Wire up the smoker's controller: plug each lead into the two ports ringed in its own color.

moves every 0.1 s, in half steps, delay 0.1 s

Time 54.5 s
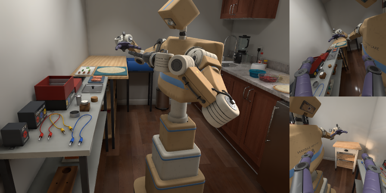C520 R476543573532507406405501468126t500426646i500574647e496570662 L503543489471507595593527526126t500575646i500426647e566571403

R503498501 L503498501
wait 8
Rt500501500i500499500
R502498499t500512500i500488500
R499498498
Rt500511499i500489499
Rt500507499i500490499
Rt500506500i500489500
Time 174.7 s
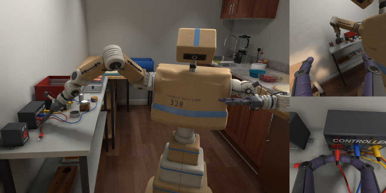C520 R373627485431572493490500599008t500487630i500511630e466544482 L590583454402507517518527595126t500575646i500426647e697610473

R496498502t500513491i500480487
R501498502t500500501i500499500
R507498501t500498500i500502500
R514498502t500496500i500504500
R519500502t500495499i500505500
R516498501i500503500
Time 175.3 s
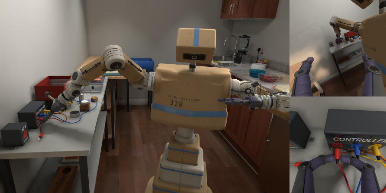C520 R374627485431572493490500599012t500484630i500513631e467543481 L589583454402507517518527595126t500575646i500426647e697610473

Rt500499500i500502500
R504498503t500501500i500501500
R501498502
Rt500501500
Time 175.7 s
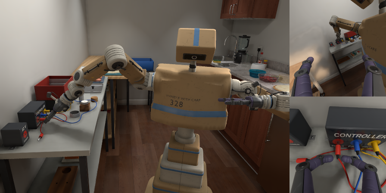C520 R377627485431572493490500599018t500482630i500516631e469543481 L590583454402507517518527595126t500575646i500426647e697610473

Rt500505500i500495500
R504498503t500505500
Rt500505500i500495500
Rt500503500i500494499
R499498503t500503500i500494499
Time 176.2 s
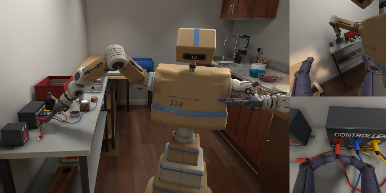C520 R377627485431572493490500599008t500488630i500512631e469543481 L590583454402507517518527595126t500575646i500426647e697610473

R494498501t500503500i500494499e494500505
R487498500t500499500i500494500e489502505
R482498500t500499500i500499500e486506502
R475498499t500509495i500486491e486508502
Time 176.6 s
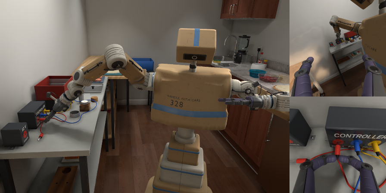C520 R376627485431572493490500599003t500488630i500508630e468543482 L590583454402507517518527595126t500575646i500426647e697610473

R470498497t500518488i500475480
R470498497t500524482i500467469
R475498499t500523482
R477498498
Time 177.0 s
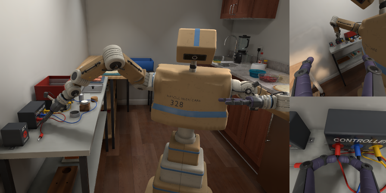C520 R373627485431572493490500599003t500490629i500509630e466544482 L590583454402507517518527595126t500575646i500426647e697610473

R475498499
hold
hold
R488498499t500520485i500469473
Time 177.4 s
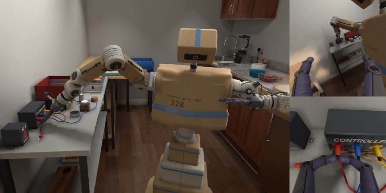C520 R373627485431572493490500599003t500490628i500509630e465544482 L590583454402507517518527595126t500575646i500426647e697610472

R498498501t500509493i500482487
R501496502t500496500i500502498
R503492501t500490502i500510501
R504480500t500489502i500513501
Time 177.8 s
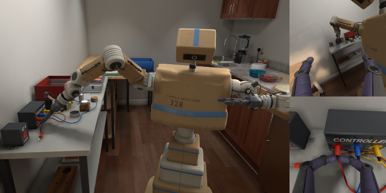C520 R373627485431572493490500599004t500489628i500509629e466544482 L589583454402507517518527595126t500575646i500426647e697610472

R510470502500498500500i500512502
R517462503502494499500t500498500i500505500
R521460501502488499500i500501500
R523468498502478499500i500498500e510466524
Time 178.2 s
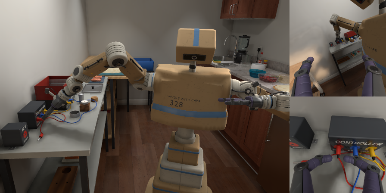C520 R376621484431572491486500599026t500479630i500521631e470540483 L590583454402507517518527595126t500575646i500426647e697610473

R522480494501472497500t500501500
R521488492501466497500
R521494492503464496500
R520494490504464498500
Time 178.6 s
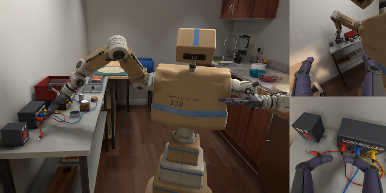C520 R381617482436573477464498593023t500480630i500519631e470533489 L590583454402507517518527595126t500575646i500426647e697610473

R520494490502464499500
R515496490501464497500
R509496491503464496500e469492537
R504496489504464498500e467496538
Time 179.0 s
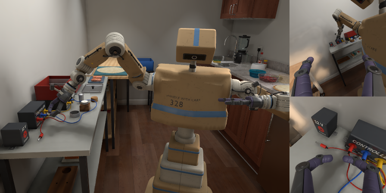C520 R385616479445575462440497580022t500480630i500519631e466530495 L590583454402507517518527595126t500575646i500426647e697610473

R503498488502462499500
R503498488502462499500
R503496488502464499500
R501496488503464501500
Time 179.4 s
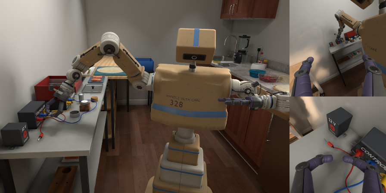C520 R386616476458576450420496560022t500480630i500519631e459530503 L590583454402507517518527595126t500575646i500426647e697610473

R501498488503462501500
R500502487504464500500
R497504488504464500500
R491510486502464499500
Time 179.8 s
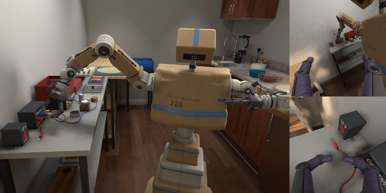C520 R386617472473578443407494535022t500480630i500519631e452534508 L590583454402507517518527595126t500575646i500426647e697610473

R489514486500464500500
R486518485503464501500
R483520484503464501500
R483520484501466502500
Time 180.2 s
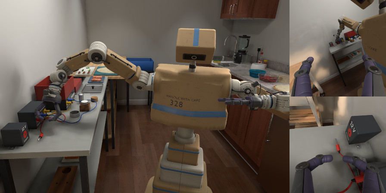C520 R383621468490579440401494508022t500480630i500519631e442542513 L589583454402507517518527595126t500575646i500426647e697610473

R486520485501468502500
R489518487501474502500
R491514491501482502500
R497508495499490503500
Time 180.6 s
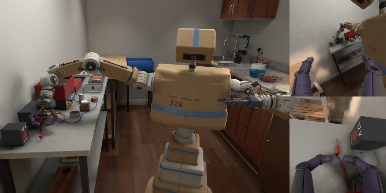C520 R381626465503580440401493486022t500480630i500519631e432557519 L589583454402507517518527595126t500575646i500426647e697610473

R501502497
R502498499
hold
hold
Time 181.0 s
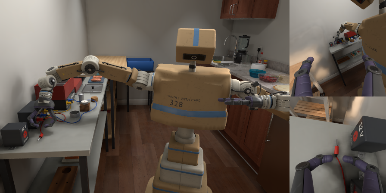C520 R380627464504580440402492483022t500480630i500519631e430561520 L589583454402507517518527595126t500575646i500426647e697610473

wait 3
R505496502
hold
R503494501
hold
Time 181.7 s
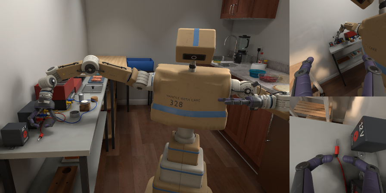C520 R380627464504580440402492483022t500480630i500519631e430560520 L589583454402507517518527595126t500575646i500426647e697610473

hold
R505502497501500497500
R505510491502502495500
R505518487501502493500
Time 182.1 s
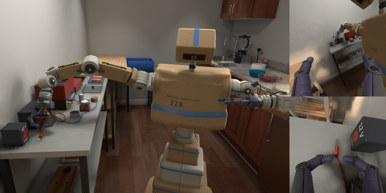C520 R381627464505580440402493483022t500480630i500519631e430561520 L589583454402507517518527595126t500575646i500426647e697610473

R506524484500502491500
R506526486501502493500
R504520489500502496500
R504512494
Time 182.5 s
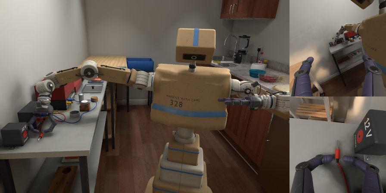C520 R381633460508580441401499485022t500480630i500519631e428568520 L589583454402507517518527595126t500575646i500426647e697610473

R504506500
R503498501500500500500
R503496501
hold
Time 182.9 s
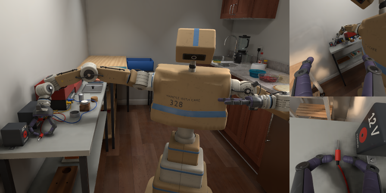C520 R381635459509580440401500485022t500480630i500519631e428570520 L589583454402507517518527595126t500575646i500426647e697610473

hold
R503498501t500504500i500495500
hold
Rt500504500i500495500
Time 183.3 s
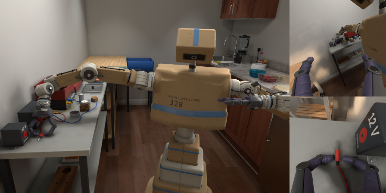C520 R381636459509580441401500485019t500482630i500517631e428570520 L589583454402507517518527595126t500575646i500426647e697610473

R504496503t500503500i500495500
Rt500503500i500495500
Rt500503500i500495500
R505492502t500503497i500493496
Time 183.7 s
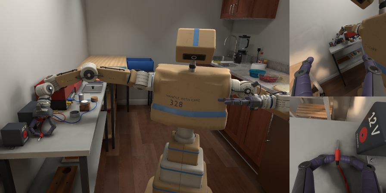C520 R381636459509580441401500485011t500486631i500513631e428570520 L589583454402507517518527595126t500575646i500426647e697610473

R507488501500502500500t500512491i500479485
R510484497500506500500t500520483i500469472
R512478497500514500500t500522482i500468470
R514476498500522500500t500524482i500466469
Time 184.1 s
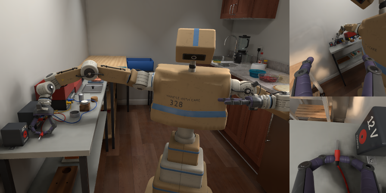C520 R382634459507580440401500489008t500487629i500511630e429567518 L589583454402507517518527595126t500575646i500426647e697610473

R514476498500528500500
R513476496501532502500e545432460
R513480496501536502500t500523481i500465468
R513482496500536500500
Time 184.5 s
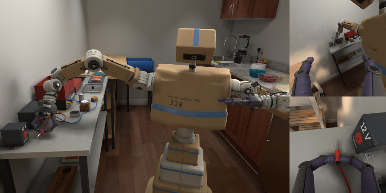C520 R384629458493580440401500511008t500487630i500512631e437552510 L589583454402507517518527595126t500575646i500426647e697610473

R510486493502536499500
R507490492502536499500
R505492493500534500500
R505492493501534502500
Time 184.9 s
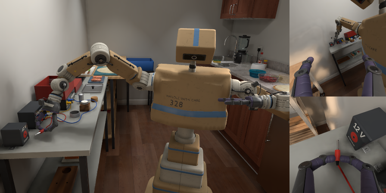C520 R386627456477580444407500538008t500487630i500512631e447543502 L589583454402507517518527595126t500575646i500426647e697610473

R505494493501536502500
R505494491500536500500e538486473
R503492492500534500500
R503492492500536500500
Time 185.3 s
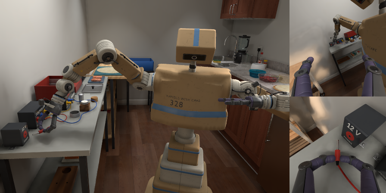C520 R386626454463580452421500561008t500487630i500512631e456539495 L590583454402507517518527595126t500575646i500426647e697610473

R503494492500536500500
R502494490501534502500
R502494490501534502500
R500496491500536500500
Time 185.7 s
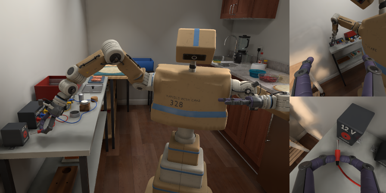C520 R386626452452580464440500580008t500487630i500512631e465538488 L590583454402507517518527595126t500575646i500426647e697610473

R498496492500536500500e534522459
R498500492500534500500e535530457
R497500490500536500500e529534459
R496502491500536500500
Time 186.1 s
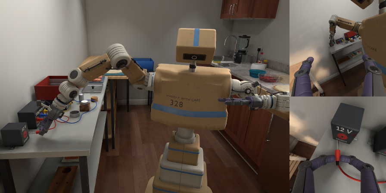C520 R385626450444580478464500593008t500487630i500512631e472542480 L590583454402507517518527595126t500575646i500426647e697610473

R494502492500534500500
R495502494500526500500e507530479
R494502496500520500500e505528482
R495500498499512503500
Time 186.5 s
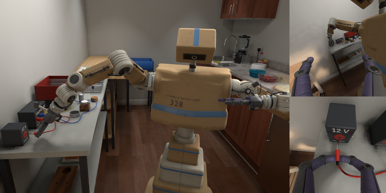C520 R384626448441580492486500599008t500487630i500512631e475548475 L590583454402507517518527595126t500575646i500426647e697610473

R496500500i500465466
R498500501500500500500
hold
hold
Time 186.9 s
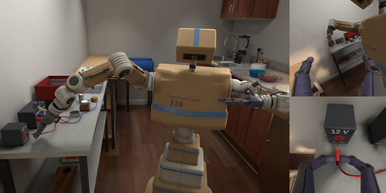C520 R383627448440580494490500599008t500487630i500512631e475550473 L590583454402507517518527595126t500575646i500426647e697610473

hold
hold
R499498503
hold
R499498503
R499498503
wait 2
R500498504
R497500508
R493498508
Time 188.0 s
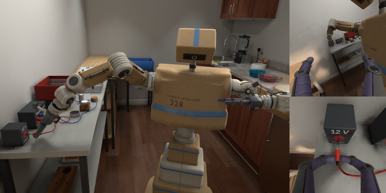C520 R383627448440580494489500599008t500487630i500512631e475550474 L590583454402507517518527595126t500575646i500426647e697610473

R489498505
R490498503
R489498501
R489498501
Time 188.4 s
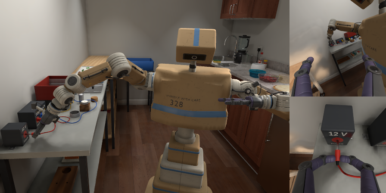C520 R381627449440580494489500599008t500487630i500512631e473551474 L590583454402507517518527595126t500575646i500426647e697610473

R490498503
R493498503
R495498503
R493498503
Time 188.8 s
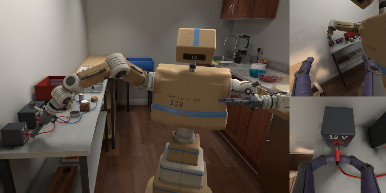C520 R379627449440580494489500599008t500487630i500512631e471551474 L590583454402507517518527595126t500575646i500426647e697610473

R492498502
R492498502
R492498502
R490498503
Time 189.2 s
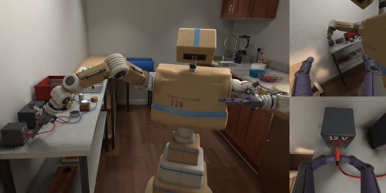C520 R379627448440580494489500599008t500487630i500512631e471552474 L590583454402507517518527595126t500575646i500426647e697610473

R490498503
R490498503
R490498503
R490498503
